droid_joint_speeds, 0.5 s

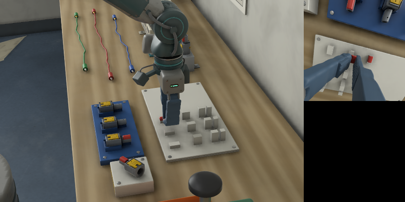R joints -15 25 104 1 51 5, 540 137 43, -1 2 -100, -16 99 2, 9. Torso joints 19. Base. Camera 525 -846 681, -2 86 -51, 100 0 -5

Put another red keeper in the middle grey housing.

[-0.02, -0.34, 0.47, 0.36, -0.12, -0.16, 0.91, 0.000, 0.000, 0.000, 0.000]
